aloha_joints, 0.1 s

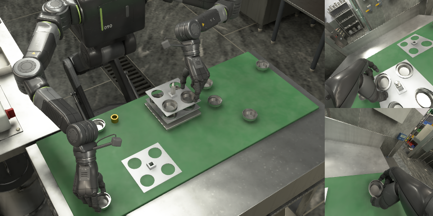R joints 90 41 -88 54 -118 56 -116, 710 -397 39, 13 16 -98, 79 -61 0, 33, tips 15 13 125, 15 79 126, 6 44 74, -10 40 66, -21 39 59. L joints 94 35 -82 108 59 -77 78, 528 59 117, -1 -20 -98, -100 0 1, 44, tips 15 -7 124, 15 -87 126, 7 -44 69, -10 -40 60, -22 -41 55. Torso joints 246. Base. Camera 1326 -574 1079, -58 38 -72, 54 84 1
[1.634, 0.608, -1.435, 1.877, 1.025, -1.341, 1.367, 0.45, 0.015, -0.007, 0.124, 0.015, -0.087, 0.126, 0.007, -0.044, 0.069, -0.010, -0.040, 0.060, -0.022, -0.041, 0.055, 1.562, 0.721, -1.544, 0.949, -2.063, 0.973, -2.029, 0.35, 0.015, 0.013, 0.125, 0.015, 0.079, 0.126, 0.006, 0.044, 0.074, -0.010, 0.040, 0.066, -0.021, 0.039, 0.059, 0.246, 0.000, 0.000, 0.000]

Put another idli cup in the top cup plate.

[1.668, 0.676, -1.404, 1.902, 1.085, -1.359, 1.321, 0.46, 0.015, -0.007, 0.124, 0.015, -0.086, 0.126, 0.006, -0.044, 0.073, -0.010, -0.040, 0.062, -0.021, -0.039, 0.058, 1.567, 0.726, -1.545, 0.963, -2.066, 0.981, -2.022, 0.18, 0.015, 0.019, 0.124, 0.015, 0.071, 0.125, 0.006, 0.044, 0.071, -0.010, 0.040, 0.063, -0.021, 0.039, 0.057, 0.246, 0.000, 0.000, 0.000]
